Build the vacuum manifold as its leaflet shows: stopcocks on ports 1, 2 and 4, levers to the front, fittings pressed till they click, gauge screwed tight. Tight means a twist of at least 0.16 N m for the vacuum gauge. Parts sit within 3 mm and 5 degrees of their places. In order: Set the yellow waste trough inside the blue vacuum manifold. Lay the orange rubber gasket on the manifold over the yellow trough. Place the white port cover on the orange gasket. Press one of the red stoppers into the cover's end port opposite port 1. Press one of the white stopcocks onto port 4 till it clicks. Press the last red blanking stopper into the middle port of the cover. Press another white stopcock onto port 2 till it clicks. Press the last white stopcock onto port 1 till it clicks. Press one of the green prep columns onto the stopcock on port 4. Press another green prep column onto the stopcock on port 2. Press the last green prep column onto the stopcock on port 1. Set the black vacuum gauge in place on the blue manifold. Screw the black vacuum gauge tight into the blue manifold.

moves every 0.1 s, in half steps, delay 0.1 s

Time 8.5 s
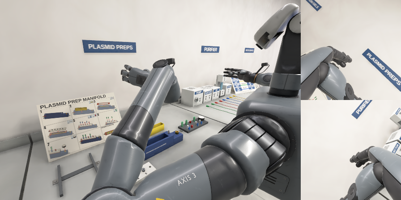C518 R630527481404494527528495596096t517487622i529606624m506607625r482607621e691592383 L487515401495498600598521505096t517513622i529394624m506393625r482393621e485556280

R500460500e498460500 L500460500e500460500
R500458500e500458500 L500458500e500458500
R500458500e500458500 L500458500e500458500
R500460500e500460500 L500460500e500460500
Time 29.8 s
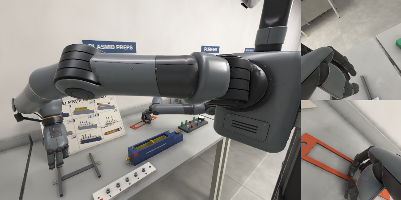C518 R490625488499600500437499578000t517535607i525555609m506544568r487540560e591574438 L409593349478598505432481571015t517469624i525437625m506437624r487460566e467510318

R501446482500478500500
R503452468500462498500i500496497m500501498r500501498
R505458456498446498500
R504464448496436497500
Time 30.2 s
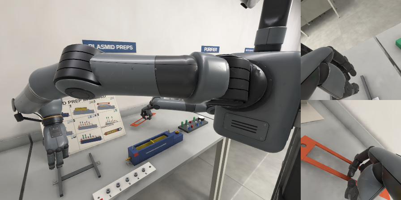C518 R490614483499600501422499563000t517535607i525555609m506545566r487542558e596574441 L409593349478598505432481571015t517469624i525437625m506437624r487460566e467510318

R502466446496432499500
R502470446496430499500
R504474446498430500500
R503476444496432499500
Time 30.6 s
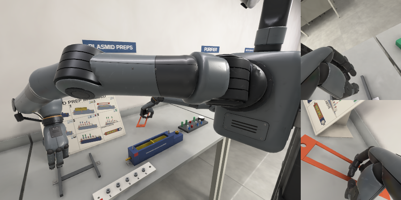C518 R491607471500600500401500517000t517535607i525555609m506545565r487542557e600571446 L409593349478598505432481571015t517469624i525437625m506437624r487460566e467510318

R503478442496432499500
R503480442496430499500
R503482442496430499500
R503482442494432499500
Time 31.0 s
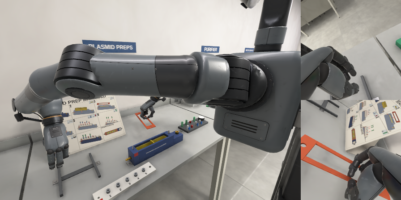C518 R492603459501600499406501466000t517535607i525555609m506545565r487542557e598566450 L409593349478597505432481571015t517469624i525437625m506437624r487460566e467510318

R505482440494430499500
R505484440496430499500
R504486438496432499500
R502486436494432499500
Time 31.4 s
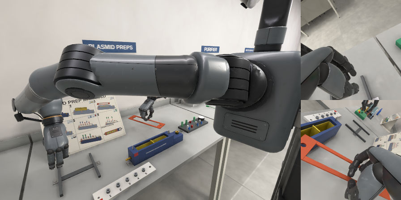C518 R493599446502600498435499424000t517535607i525555609m506545565r487542557e590561450 L409593349478597505432481571015t517469624i525437625m506437624r487460566e467510318

R502486436494430499500
R504488436496432501500
R504488434496432501500
R505488432496432499500
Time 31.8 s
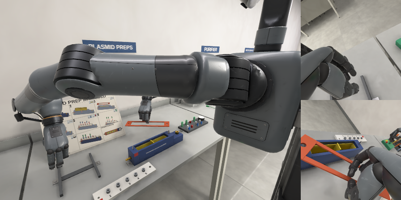C518 R493597432502600496481496402000t517535607i525555609m506545565r487542557e578556447 L409593349478597505432481571015t517469624i525437625m506437624r487460566e467510318

R505490428496432499500e443464475
R506494424496436501500e450458482
R504496424496444501500e454454483
R505502432496458501500e464462484
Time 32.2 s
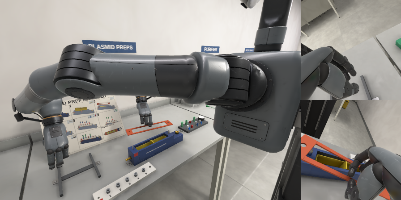C518 R494595416504600495530494405000t517535607i525555609m506545565r487542557e567548442 L409593349478597505432481571015t517469624i525437625m506437624r487460566e467510318

R504510448498478500500e479476491
R503512470e490490496
R502506488e498496500
hold
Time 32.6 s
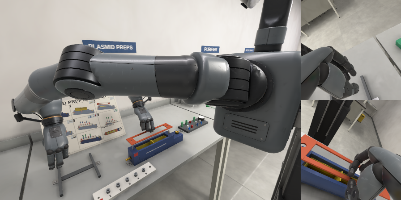C518 R495597406505600494544493410000t517535607i525555609m506545565r487542557e564545441 L409593349478598505432481571015t517469624i525437625m506437624r487460566e467510317

hold
hold
R506510499500500502500e506496511
R512522500e512496516
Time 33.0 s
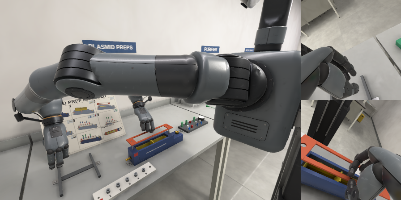C518 R495597406504600494543493410000t517535607i525555609m506545565r487542557e565544442 L409593349478598505432481571015t517469624i525437625m506437624r487460566e467510318

R510524500500502502500e508500511
R504520501
R502516500
R500516498
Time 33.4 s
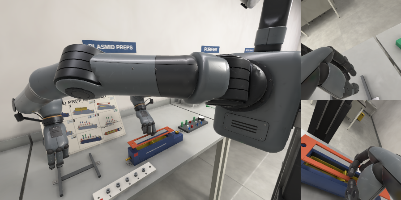C518 R496602406503600494543493410000t517535607i525555609m506545565r487542557e566545443 L409593349478597505432481571015t517469624i525437625m506437624r487460566e467510318

R500516498
R500518500
R500516502
R500512500t502503499i500495497
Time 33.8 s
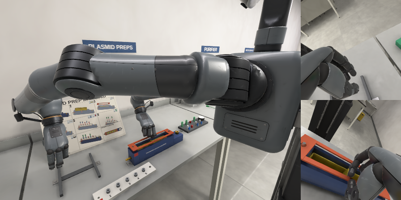C518 R496606406503600494543493410000t517535607i525554609m506545565r487542557e566546442 L409593349478597505432481571015t517469624i525437625m506437624r487460566e467510318

R502508500
hold
hold
R500502500502500498500
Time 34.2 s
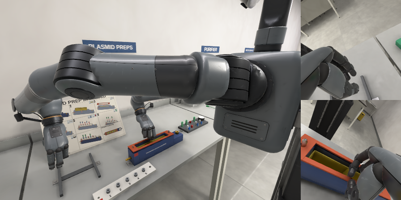C518 R496607406503600494543493410000t517535607i525554609m506545565r487542557e566547442 L409593349478598505432481571015t517469624i525437625m506437624r487460566e467510318

R500506500
hold
hold
R500500500i500497498 L512494502500500502500t500503500i500497500m500497500
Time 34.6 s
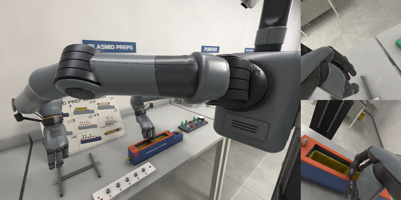C518 R496608406504600495543494410000t517535607i525554609m506545565r487542557e565547441 L409593349478597505432481571015t517469624i525437625m506437624r487460566e467510318

Rt500501500i500499500 L526490502501502506500t500509500i501492500m500491500
R500496500t500499500i500501500 L548494503503504517500t500514500i501487500m500486500
R502492498t500498500i500501500 L574504503505504523500t500517500i502484500m500483500
R502476498t500497500i500502500 L600516506505506521500t500518500i502482500m500482500
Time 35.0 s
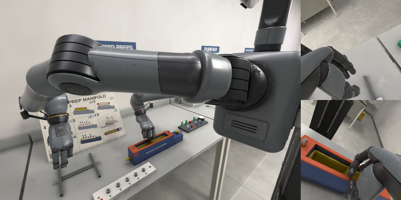C518 R496607406504600495543494410000t517535607i525555609m506545565r487542557e566546441 L417592350470595508435474572036t517479624i526427625m506427624r487460566e470504307

R503458505t500494500i501508500m500499503r500499503 L618526508504508515500t500517500i502484500m500484500e520472450
R511450518504498503500i501508500m500500506r500499505 L625534513503510505500
R525454536507498507500t500497501m500500506r500498506 L625538513501510494500
R543458563510500512500m500500506r500499505 L621542513497508483500
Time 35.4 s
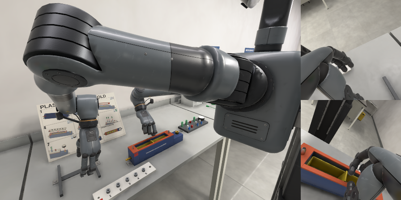C518 R498599408502600497543496410008t517529607i525562609m506544569r487541561e570543447 L442598352462592513443466574072t516498624i528409625m506409624r487460566e472500299

R559464588514500514500m500499504r500500504e581480575 L616544512492506472500
R569474602516500517500m500499503r500500503 L601544514486506457500
R572484606516500517500 L587544512482506449500
R572492608518498517500m500500501 L561542510484504459500
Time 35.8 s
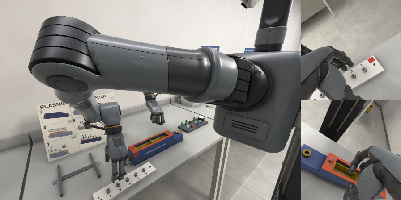C518 R511592427490599508543512410008t517529608i525564609m506543574r487540566e590540463 L466608354485599507441486579074t516499624i528409625m506408624r487460566e469506308

R572496606518498517500 L540538506492500476500
R576498607516500517500e609476531 L520522501
R576500607516500515500 L506506499500500498500
R573502604514498512500
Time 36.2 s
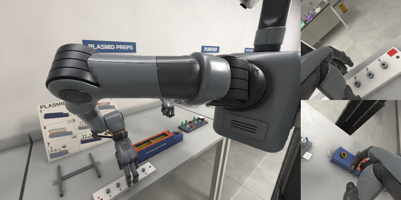C518 R526591451477595520540528413008t517529608i525564609m506544575r487540566e614535469 L474614355501600501440500580074t516499624i528409625m506408624r487460566e468511312

R567506600512498512500
R554506583509500507500
R539504561
R519502531502500500500
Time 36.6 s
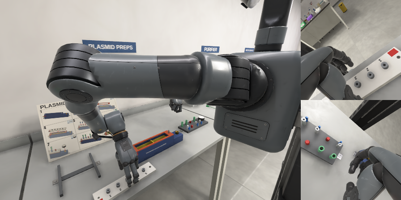C518 R539592471470591528538538416008t517529608i525564609m506544575r487540566e629532469 L474614355501600501440500580074t516499624i528409625m506408624r487460566e468511312

R507500509
hold
hold
L504518501t500498500i500503500m500503500
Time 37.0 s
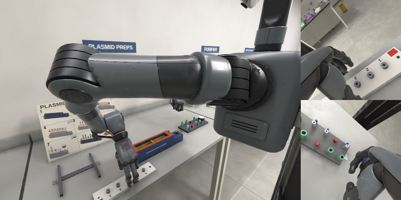C518 R541592473469591528538539416008t517529608i525564609m506544575r487540566e629532469 L474614354501600501440500580074t516499624i528409625m506408624r487460566e468511312

L506534499t500495500i500505500m500505500
L504538499m500505500
L500530500t500496500i500505500m500505500
L500516500t500496500i500505500m500505500
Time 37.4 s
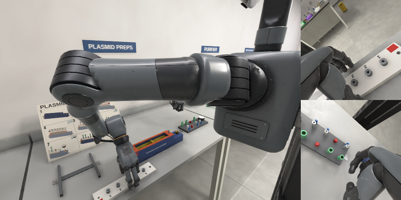C518 R541592474470591528538539416008t517529608i525564609m506544575r487540566e629532469 L475621354501600500440500580065t517495624i527413625m506413624r487460566e467515315

L500506498t500496500i500505500m500505500
Lt500496500i500505500m500505500
R500500500 Lt501500500i500505500m500505500
Lt500501500i500505500m500505500
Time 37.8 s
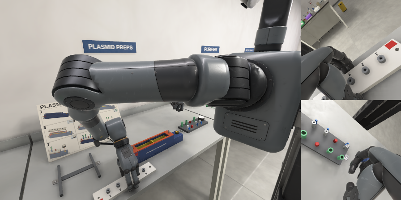C518 R541592473470591528538539416008t517529608i525564609m506544575r487540566e629532469 L475622354501600501440500580056t516492624i527419625m506419624r487460566e467515315

Lt500499500i500501500m500501500
Lt500490500i500502500m500502500r500500499
Lt501482499i500505499m500504499r500500497
Lt501479498i499508499m500507498
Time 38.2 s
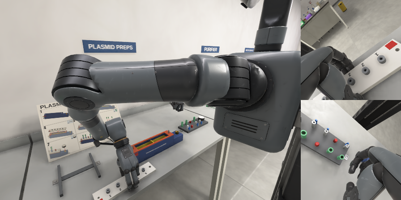C518 R541592474470591528538539416008t517529608i525564609m506544575r487540566e629532469 L475622354501600501440500580054t516491624i527420625m506420625r487460565e467515315

Lm500508498r500500497
Lt501480498i499511499m500510498r500500497
hold
L502498500r500500497
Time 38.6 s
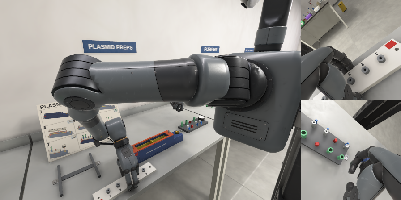C518 R541592473470591528538539416008t517529608i525564609m506544575r487540566e629532469 L475622354501600501440500580053t516490624i527421625m506421624r487460561e467515315

L500492500t502480498r500500497
L500474502
L501452504
L510426512r500499498e506458489
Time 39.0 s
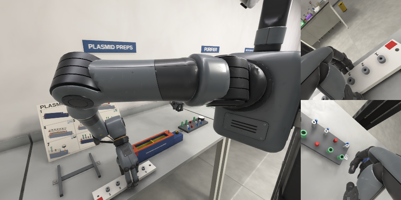C518 R541592474470591528538539416008t517529608i525564609m506544575r487540566e629532469 L475617355501600501440500580053t516490624i527421625m506421624r487460559e467512313

L516408525
L525408544
L535422562498502500500r500498499
L546438582
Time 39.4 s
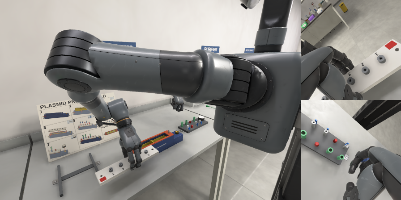C518 R541592473470591528538539416008t517529608i525564609m506544575r487540566e629532469 L480598363500600501441500580053t516490624i526421625m506421624r487458557e468504314

L554452597
L558466606500502500500
L562482607
L561498603e512516603
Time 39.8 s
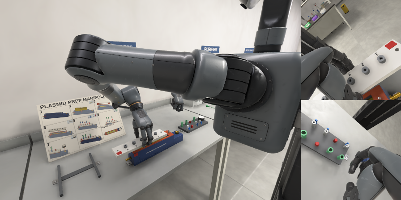C518 R541592474470591528538539416008t517529608i525564609m506544575r487540566e629532469 L492591385500600500441500581053t516490624i526421625m506421624r486457556e468506333

L553512591502502498500e518518594
L537522564
L522526538502500500500
L510516516
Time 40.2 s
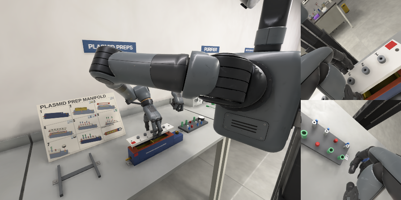C518 R541592474470591528538539416008t517529608i525564609m506544575r487540566e629532469 L501595400501600500442501582053t516490624i526421625m506421624r486457556e472510348

L502504502
hold
hold
L498506500
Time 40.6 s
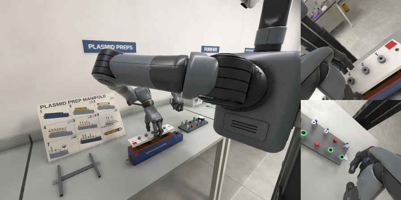C518 R541592473470591528538539416008t517529608i525564609m506544575r487540566e629532469 L501596401501600500442500581053t516490624i526421625m506421624r486457556e472510349

L496514501502500502500
L496514499
L498512500
L500512500
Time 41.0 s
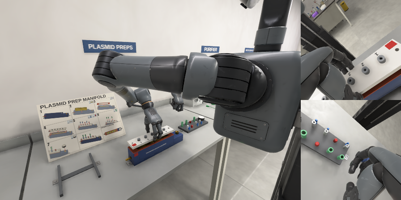C518 R541592474470591528538539416008t517529608i525564609m506544575r487540566e629532469 L501599401500600501442499581053t516490624i526421625m506421624r486457556e472512349

L502512500
L500512500
L500512500
L500512498
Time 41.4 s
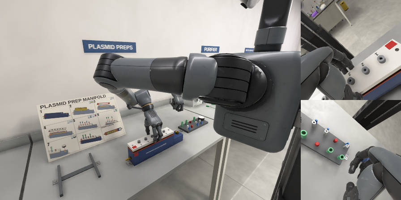C518 R541592474470591528538539416008t517529608i525564609m506544575r487540566e629532469 L501602401500600501442499581053t516490624i526421625m506421624r486457556e472514350

L500508498
hold
L500500500
hold
hold
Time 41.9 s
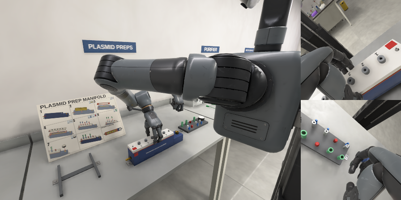C518 R541592474470591528538539416008t517529608i525564609m506544575r487540566e629532469 L501603401500600501442499581053t516490624i527420625m506420625r486457556e472514350

Lt502485499i499508499m500507499
L500498500t500495500i500503500m500502500
L500496500t500501500i500499500m500499500
L500490500t500501500i500499500m500499500
L500472500t500502500i500498500m500498500
L498456498t500502500i500498500m500498500
L485450490t500505500i501493500m500493500r500501502
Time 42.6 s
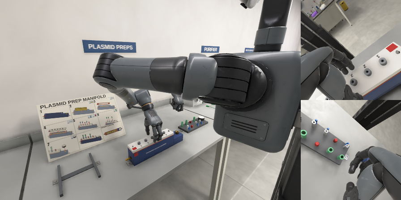C518 R541592474470591528538539416008t517529608i525564609m506544575r487540566e629532469 L500598401500600501442499581058t516493624i527418625m506418625r486457556e472511349

L469452481t500506500i501491500m500491500r500501505
L441458464t501504500r500501505
L413466450r500501505
L396478437500498500500r500501505
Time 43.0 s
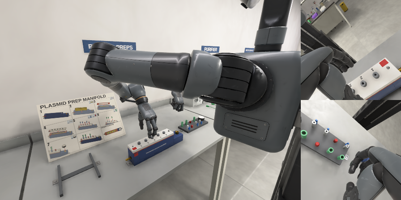C518 R541592474469591528538539416008t517529608i525564609m506544575r487540566e629532469 L488589394500600502442499581071t517497624i528410625m506410625r487458562e469506338

L387488432500494502500r500501505e492484434
L387496432499486506500e496486437
L387498434502480510500e499488441
L389504432504472515500
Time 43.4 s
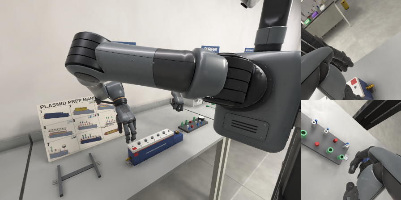C518 R541592473469591528538539416008t517529608i525564609m506544575r487540566e629532469 L463587379496600503435495576072t517498624i528410625m506409625r487459566e468503324

L391506434507466519500
L391508432509460522500
L391510434511456522500
L393512435515454521500
